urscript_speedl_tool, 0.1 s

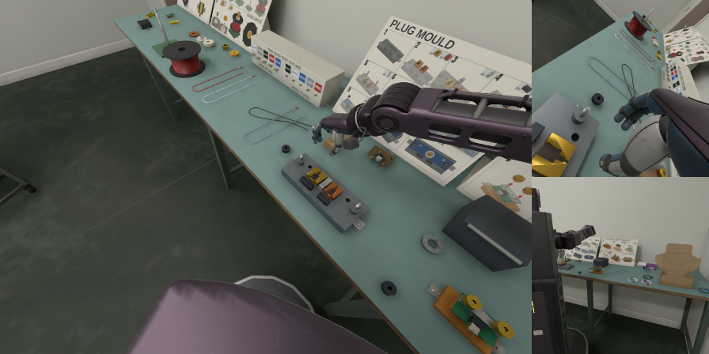R 154 395 356, 0 100 1, -54 0 84, 41, tips 12 15 105, 20 69 105, 5 67 105, -8 34 56, -18 33 50. Base. Camera 500, 0 83 55, 100 0 0

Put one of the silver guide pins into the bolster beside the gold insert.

speedl(in_tool([-0.199, 0.102, 0.000, 0.02, 0.01, 0.37]), a=5)
rq_move(164)
set_thumb([-0.001, -0.026, 0.000])
set_index([0.000, -0.025, 0.001])
set_middle([0.000, 0.030, 0.000])
set_ring([0.000, 0.000, 0.000])
set_little([0.000, 0.000, 0.000])
set_base([0.000, 0.000, 0.00])
